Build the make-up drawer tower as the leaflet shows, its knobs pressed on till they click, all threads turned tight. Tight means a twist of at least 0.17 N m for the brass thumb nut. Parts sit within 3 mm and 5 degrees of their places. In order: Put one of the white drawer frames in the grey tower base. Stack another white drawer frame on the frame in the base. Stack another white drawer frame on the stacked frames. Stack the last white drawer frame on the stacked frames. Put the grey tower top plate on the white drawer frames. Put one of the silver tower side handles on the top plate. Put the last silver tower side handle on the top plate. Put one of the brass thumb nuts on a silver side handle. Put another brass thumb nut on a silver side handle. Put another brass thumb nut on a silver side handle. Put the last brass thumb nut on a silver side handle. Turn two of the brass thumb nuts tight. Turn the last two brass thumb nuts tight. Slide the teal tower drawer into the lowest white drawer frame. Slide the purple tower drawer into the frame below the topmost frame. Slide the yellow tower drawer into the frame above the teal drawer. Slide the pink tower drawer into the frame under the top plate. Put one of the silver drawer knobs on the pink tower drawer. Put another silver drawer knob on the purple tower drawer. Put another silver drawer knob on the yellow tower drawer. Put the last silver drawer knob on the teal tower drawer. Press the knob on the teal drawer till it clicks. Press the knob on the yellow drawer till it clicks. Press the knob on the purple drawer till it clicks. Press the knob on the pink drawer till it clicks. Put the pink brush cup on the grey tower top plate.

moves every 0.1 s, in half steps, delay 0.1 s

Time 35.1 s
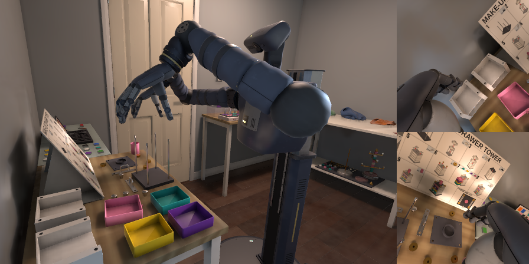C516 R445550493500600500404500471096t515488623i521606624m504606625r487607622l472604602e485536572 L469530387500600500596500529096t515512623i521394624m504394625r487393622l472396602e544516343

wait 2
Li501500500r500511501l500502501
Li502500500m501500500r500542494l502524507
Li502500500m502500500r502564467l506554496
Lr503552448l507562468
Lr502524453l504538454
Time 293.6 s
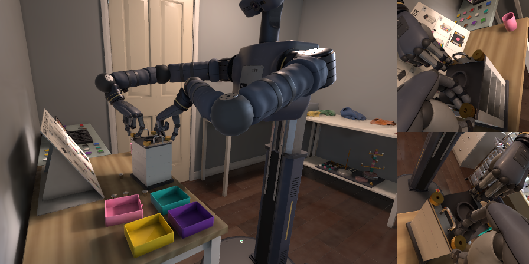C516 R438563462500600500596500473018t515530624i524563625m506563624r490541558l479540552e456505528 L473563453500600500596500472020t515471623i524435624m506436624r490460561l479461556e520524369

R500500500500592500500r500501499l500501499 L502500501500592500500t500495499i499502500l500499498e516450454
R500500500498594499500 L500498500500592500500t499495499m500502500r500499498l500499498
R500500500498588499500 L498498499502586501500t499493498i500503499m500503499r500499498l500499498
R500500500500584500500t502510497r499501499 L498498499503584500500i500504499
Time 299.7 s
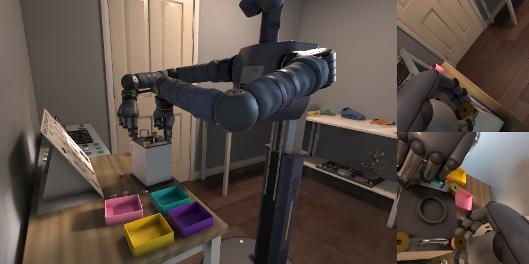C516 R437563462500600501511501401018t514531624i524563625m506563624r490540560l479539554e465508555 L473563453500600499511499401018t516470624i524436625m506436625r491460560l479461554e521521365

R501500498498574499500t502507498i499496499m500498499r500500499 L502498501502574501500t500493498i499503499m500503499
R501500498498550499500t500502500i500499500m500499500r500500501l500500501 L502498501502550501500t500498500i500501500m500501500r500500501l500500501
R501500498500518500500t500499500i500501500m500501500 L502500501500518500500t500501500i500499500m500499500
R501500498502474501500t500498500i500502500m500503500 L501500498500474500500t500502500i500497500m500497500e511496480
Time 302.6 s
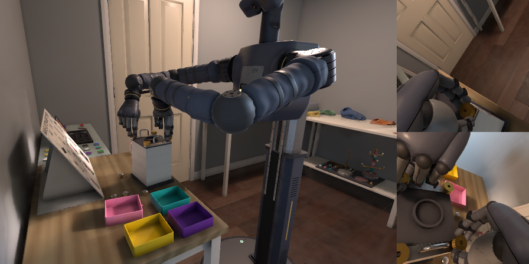C516 R438563462500600500498500400018t515530624i523563625m506564624r490542556l478542551e467509558 L473563453500600500498500400018t515470624i524436625m506438625r490458556l478459551e519522369

R498498499500538500500t500499500i500499500m500499500r500499500 L502500501500538500500t501500500i500499500m500501500
R498500499500500500500t500498500i500501500m500501500 L503500500500498500500t500501500i500498500m500498500
R500500500500458500500t500497500i500503500m500503500r500499500 L503500500500456500500t500502499i500497500m500496500e519498467
R500500500500430500500 L501500498500430500500t500502500
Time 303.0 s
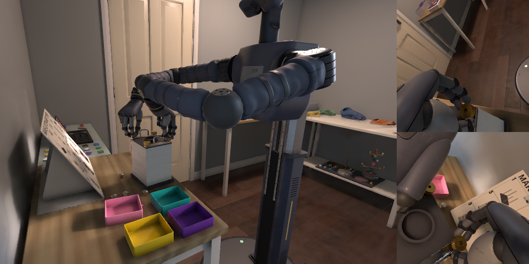C516 R438563462500600500471500404020t515529624i524564625m506564625r490542556l478542551e469508561 L473563454500600500471500404020t515472624i524435625m506438625r490458556l478459551e516522374

R500500497500416500500 L500500497499416502500t500501500
R500500497500408500500t500499500i500501500r500499502l500499502e476528447 L501500498499410502500m500498500r500501502l500500502e532502459
R500500500500402500500t500499500i500501500r500499504l500499503 L503498500502406501500m500498500r500501504l500501503e533538481
R502502501500398500500i500501500l501498505 L502500501503398500500t500501500e532584511
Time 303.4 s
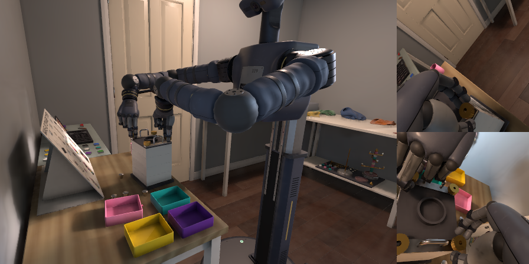C516 R437563462500600500527500404025t515527624i524566625m506567625r490542557l478542552e465511554 L473563453500600499527499404025t515474624i524433625m506434625r490459557l478459552e522521365

R501500498499394502500t500504500i500496500m500496501r500499508l501498507 L500500500500392500500t500496500i500503500m501504500r500501508l501502507e521586532
R501500498500390503500i500496500 L498500499500388500500m501504500
R500498500502400501500t500502500i500499500m500501500 L500498500499400502500i500504500r500500505
R500500500503440500500t500505499i500499499m500501499r500501500l501500500 L500498500499440502500t500497499i499500500m499500500
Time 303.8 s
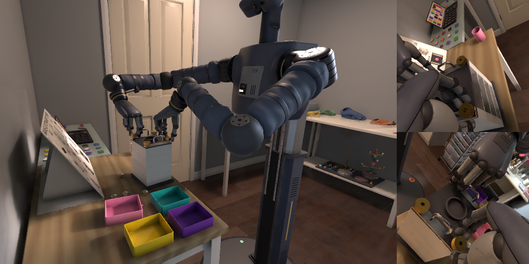C516 R438563462500600499586500450021t515528625i524564625m506564625r490540565l479539559e458513536 L473563453500600500586500449021t515471624i524435625m506436625r490460565l479461559e526536369

R498500499502494501500t500510497i499498499m500499498r500500497l500500497 L500498500500492500500t501493498i499502499m500502499r500499498l500499498
R500500500502552501500t501512497i499496499m500496499r500500497l501500497 L500502500498552499500t502488497i499503499m500504498r500500497l501500497
R502500501502592501500i499496499m500496499r500500497e519500585 L500502500498594499500i500504499l501500497
R502500501500608500500i499495499r500500497l501501497 L502500501500608500500r500500497l501500497e501448457
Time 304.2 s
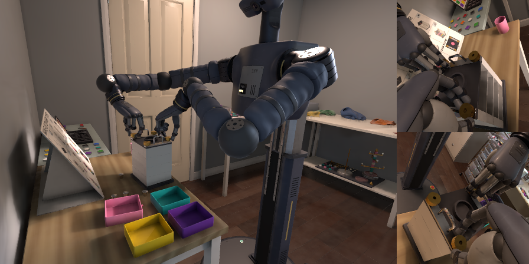C516 R437563462500600500591500459019t515530624i524564625m506564624r490540563l479539557e458514532 L473563453500600500591500458019t515470624i523435625m506437624r490460564l479461558e526537371

R500498500500610500500t501511497m500497499 L502498501500608500500t500490497i500505499r500500497e482422468
R500498500500604500500r500500497 L499498502501602498500t499491497r500500497l500500498e473430489
R500500500499598502500r500501497l500500498 L499498502503596500500m500504499r500500497l500500498
R500498500497592500500t502510497l500500498 L502498501503592500500
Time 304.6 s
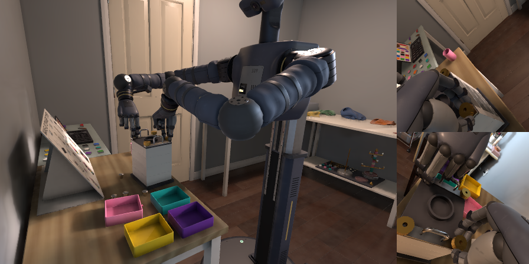C516 R437563462500600501536501407018t515530624i523563625m506563624r490540560l479540555e464512551 L473563453500600499536499407018t516469624i524436625m506437624r490460561l479461555e523524365

R500498500497586500500 L502498501500588500500r500499497l500499498
R500498500498574499500t501507498i500496499m500498499 L502498501500576500500t500494498i499502499m500502499r500500499
R501498498500548500500t500502500i500499500m500499500l500500501 L502498501501548498500t500499500i500501500m500501500r500500501l500500501
R501500498500514500500t499499500i500501500m500501500r500500501 L502500501500512500500t500501500i500499500m500499500
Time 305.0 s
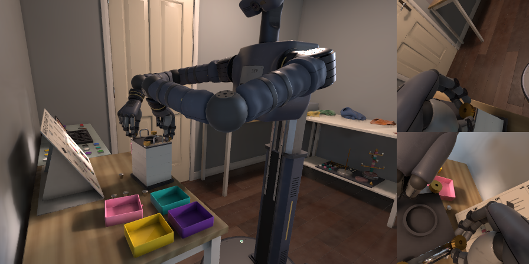C516 R438563462500600500476500403018t515530624i524564625m506563624r490541558l479540553e469509561 L473563453500600500475500403018t515470624i524436625m506437624r491460558l479460553e517522373

R501500498500468500500t500498500i499503500m500503500 L501500498500468500500t500502500i500497500m500497500e514498476
R500500500500436500500t500498500 L501500498500436500500
R498500499500420500500i500502500 L501500498500418500500i500499500
R500500497500412500500r500500502l500500501e478528451 L501500498500412500500
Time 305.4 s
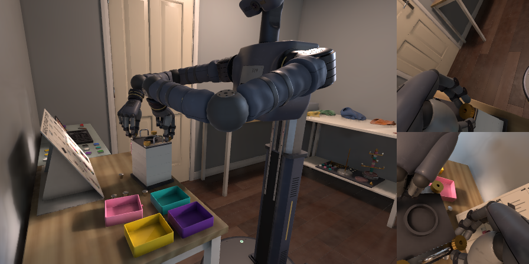C516 R438563462500600500491500400023t515528624i523566625m506566624r490541559l479540554e468509559 L473563453500600500491500400023t516473624i524434625m506435624r491460560l479461554e518522370

R501500498500404500500t500499500i500501500r500499504l501499502 L503500500500408500500t500501500i500500501m500499500r500500502l500500501e531526474
R500500500500398500500t500499500i500501500m500501501r500499504l501498503 L502500501500400500500i500499500l500500503e534574502
R500498500499394502500t500503500i500497500m500499501r499500505l500499505 L500500500500394500500t499498500i500502500m500502501r499500506l500500505e526588528
R501500498499390502500i500496500m500497501 L498500499500388500500t500498500i500501500m500500501
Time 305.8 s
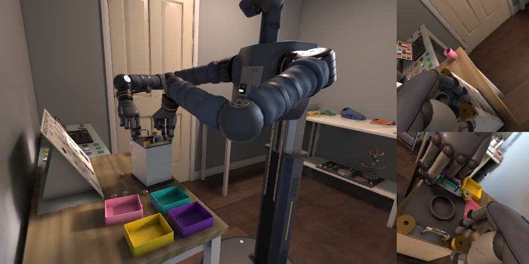C516 R438563462500600500555500417025t515527624i523567625m506567624r491540562l479539556e462514547 L474563453501600500555499416024t516473624i524433625m506434624r491460561l479461555e525529365

R500500500502392501500i500499500m500499500 L500498500499392502500t500494499i499503500m500502500r500500501l500500501
R500500500502428501500t501507498i500499499m500498499r500500499l500501499 L500498500499426502500t500500501i500501500m500500501r500500501l500500501
R500500500502476501500t501511497i500497499m500497498r500500497l501500497 L500500500499474502500t500497500i500501500m500502500l501500500
R500500500502536501500t501511497l501501497 L500502500498536499500t501493498i500503499m500504499r500499498l501500498
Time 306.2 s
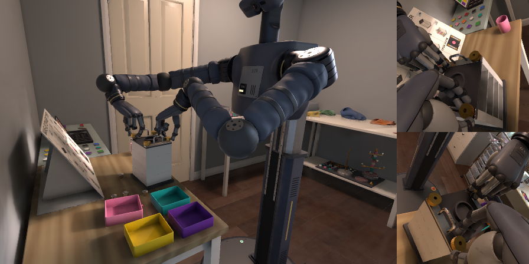C516 R438563462501600499596499472022t515528625i523565625m506565625r490540565l478539559e457514529 L473563453500600501596500471021t515471624i523435625m506435625r490460565l478461559e525539374

R502500501502584501500t500511497i499496499m500497499r500500497l501501497e517504575 L502502501498586499500t501490497i499504499m500505498r500500497
R502500501502608501500i499496499r500500497 L500500500500606500500r500500497
R502500501500610500500t501511497l500500498 L500498500500610500500t500490498i499505499m500505499r500500497l501500498e490434461
R500500500500606500500t502511497r500501497l500500498 L500498500502606501500l501499498e475422477
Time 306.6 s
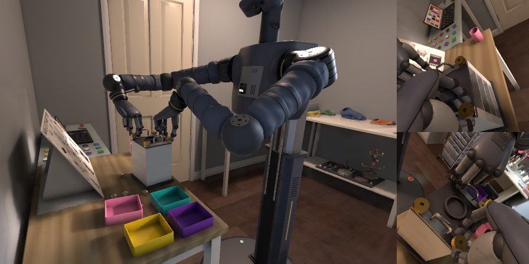C516 R437563462500600500573500431019t514530624i523564625m506564624r490540562l479540556e460515541 L474563453500600499573499431018t516470624i523436625m506437625r490460563l479461557e526534368

R500500500498600499500l500501498 L498498499503598500500m500505498r500500497l501499498
R500498500497594500500m500497499r500501497l500501498 L500498500501592498500r500500497l500500498
R500498500499588502500e522478546 L500498500501588498500t499492498i500504499m500504498l500500498
R500500500500580500500t502508498l500500499 L500498500501582498500t499495498i500503499m500503499
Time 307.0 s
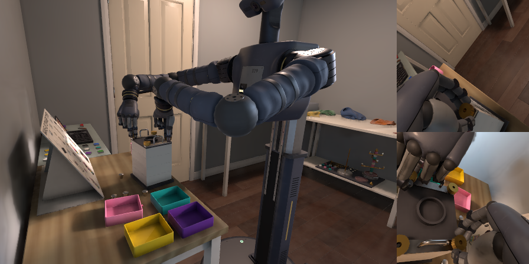C516 R437563462500600500508500400018t515531624i523564625m506564624r490541559l478541553e467513557 L473563453500600499508499400018t516469624i523436625m506437625r490460560l479460554e521523368

R501498498498556499500t501503500i500499500m500499500r500500501 L502498501502556501500t500498500i500501500m500501500r500499500l500499500
R501500498498526499500t500499500i500501500m500501500l500500501 L502500501502526501500t500501500i500499500m500499500r500500501l500500501
R501500498500482500500t500498500i500502500m500502500 L500500500500480500500t500501500i500497500m500498500
R501500498502444501500i500502500m500503500 L501500498498442499500t500502500i500496500m500496500
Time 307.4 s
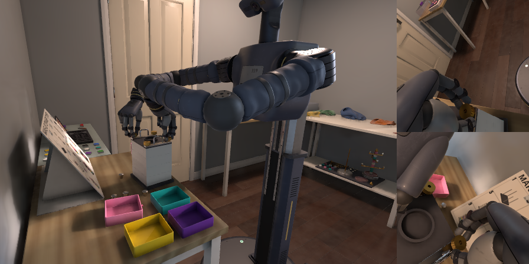C516 R437563462500600499468499405020t515529624i524565625m506564624r490541558l478541552e469511561 L473563454500600500468500405020t516471625i524436625m506437625r490459559l479459553e516523375

R498500499502422501500m500502500 L501500498500422500500
R500500500500410500500 L501500498500412500500
R501500498500404500500t500499500 L501500498500406500500t500501500m500498500r500500502l501500502e535530472
R501500498500398500500 L502500501502400501500t499501500m500499500l500500503e537574502
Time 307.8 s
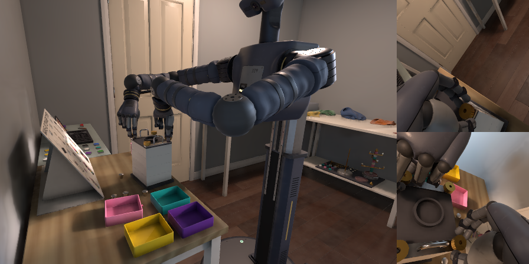C516 R437563462500600500518500402024t515528624i524566625m506567624r490541559l478541553e466512555 L473563453500600499518499402025t516473625i524432625m506433625r491460560l479460554e522524367

R498498499500394500500t500501500i500499500m500500501r500499507l501498506 L500500500500394500500t499497500i500501500m500502500r500500506l500501505e530584524
R500500500500390500500t500503500i500497500m500497501 L498500499500388500500m500501500
R501500498500390500500t500501500i500499500m500499500 L500498500499388502500t500493498i500503499m500503499r499499502l500500501
R501500498500420500500t500504499i500499499e480490423 L502498501499418502500t500498500i500504500m500503500r499500501l500500501
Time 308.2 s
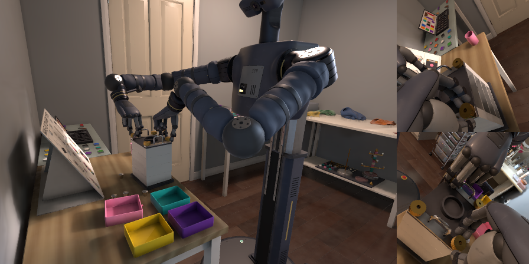C516 R438563462500600499581500441023t515528624i524565625m506566625r490540564l479539558e459514538 L473563453501600500581500441023t515472625i524433625m506434625r491460565l479461559e527537369

R500500500502462501500t500509498i499498499m500498499r500500498l500501498 L500498500499462502500t501496499i500501500m500502500
R500500503t500512497i499496499m500497499r500500497l501500497 Lt501492498i500502499m500502499r500500499l501500499
Rt500509498i500497500l501501497 Lt501488497i499503499m500503498r500500497l501500497
Rt501509497r500500497l501501498
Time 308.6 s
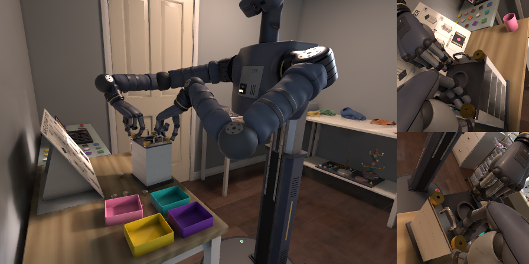C516 R438563462500600500597500474019t515530624i523564624m506564624r490540564l479540557e457513528 L473563453499600500597501474020t515470624i524435625m506436625r490460565l478461559e525541375

Ri500497499r500500497l501500498 Li499504499m500503499r500500497l501500497
R501500498500502500500t502511497i499496499m500497499l500500498 L499500502500502500500r500500497
R501500498500534500500r500500497l500500498 L499500502498534499500l501499498
R503500500502578501500l500500498 L500502500498578499500r500499497l500500498
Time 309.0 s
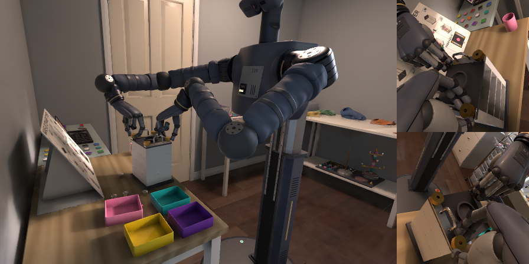C516 R437563462501600500596499472019t515530624i524563625m507563624r490540560l479540554e457513528 L474563453500600500596500472018t514470624i523436625m506437624r490460561l479461555e525540375

R502500501502606501500r500501497l500501498e525504597 L500500500501604498500t502489497l500500498
R502500501500610500500l500501498 L500500503501610498500r500499497l500500498e496450463
R500500500497606500500 L500500503501608498500e476426476
R500500500497602500500r500501499l500501499 L500500500503602500500e467434497
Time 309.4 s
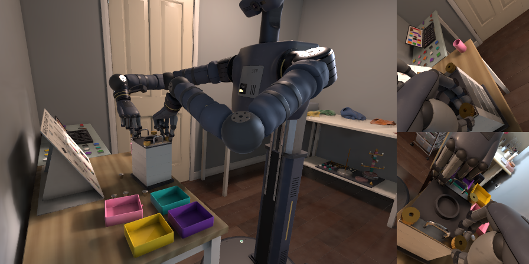C516 R437563462500600501553501415018t515530624i523563625m507563624r490541557l478541552e461514545 L473563453500600499552499415018t515469624i523436625m506437624r490459558l479460553e526533367

R502498501499598502500 L500500500503596500500r500499499l500499499
R502498501500590500500 L502500501503590500500
R500500500498582499500t501508498r499501499 L502500501500584500500t500491498
R500500500497560500500t501503500i500498500m500499500r500501500 L503500502500560500500t500496499i500501500m500501500
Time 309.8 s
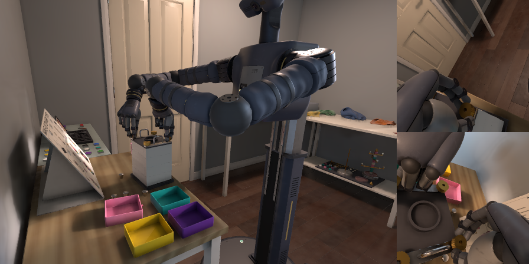C516 R438563462500600501487501401018t515530624i523564625m507564624r490542557l478542551e468511559 L473563453500600500487500401018t515469624i523435625m506437624r490458557l478459552e519524370

R500498500499530502500t500499500i500501500m500501500r500499500 L503500502500530500500t500501500i500499500m500499500r500501500l500501501
R500500500500486500500t500498500i500502500m500502500r500499500 L503500500500486500500t500501500i500498500m500498500
R501500498501446498500i500502500m500502500 L501500498500446500500t500501500i500497500m500497500
R501500498501424498500 L501500498500422500500i500499500
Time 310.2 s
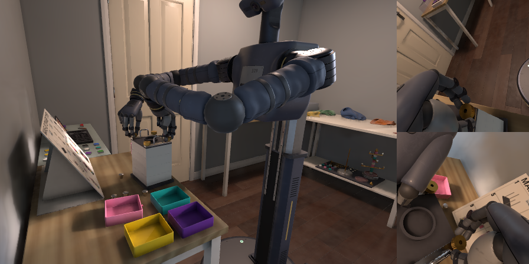C516 R438563462500600500478500402022t515528624i524565625m507565624r490541556l478542551e469510561 L473563454500600500478500402022t515472624i523434625m506436624r490459557l478460552e516524374

R500500497500410500500m500501500 L501500498500410500500i500501500m500499500
R500500500500402500500t500499500i500501500r500500502l500499501e469510439 L503500500500402500500e538532472
R500500500499396502500 L502500501500396500500i500501500e539578506
R501500498499392502500t500500501i500499500m500500501r500499508l501498506 L500500500502392501500t500498500i500499501m500499501r500501506l501501505e530582527
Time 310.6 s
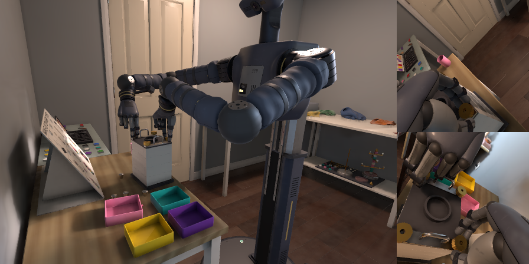C516 R438563462500600500543500410024t515528624i524566625m507566625r490541557l478541552e464513552 L474563453501600500543499410022t515472624i523435625m506434624r490459557l478460552e524527366

R501500498500390500500t500501500i500499500r500499508l501498508 L498500499499390502500r500500509l501501507
R500500500502388501500t501506499i500497500m500498500r500500505l501499505 L498498499499388502500t501493499i500501500m500501500r500500507l501500505
R500500500502420501500t501511497i499495499m499495498r500501498l500500499 L500498500500418500500t501489497i500504499m500504499r500499500l500499500
R500500500502466501500t501512497i499495499r500500497l501500497 L502498501500464500500t502488497i500505499m500505499l501500497
